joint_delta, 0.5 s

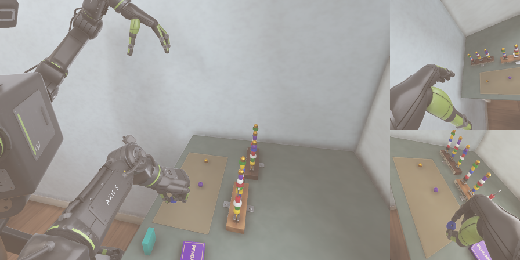R joints 72 60 -81 129 50 -64 68, 431 -155 81, -3 17 -98, 99 17 -1, 8, tips 15 30 125, 16 62 126, 7 44 70, -9 41 62, -22 39 56. L joints 137 39 -89 101 -81 96 -118, 425 141 438, 0 0 -100, -100 0 0, 96, tips 15 12 123, 21 -106 124, 4 -106 125, -13 -107 122, -28 -104 102. Torso joints 370. Base. Camera 393 -632 544, 19 86 -47, 97 -24 -4

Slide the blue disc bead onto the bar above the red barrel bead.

R591469546315679499313492t500504499i500496499m500500500r500500500l500500500 L496504498510497495506500 T505 B500500500
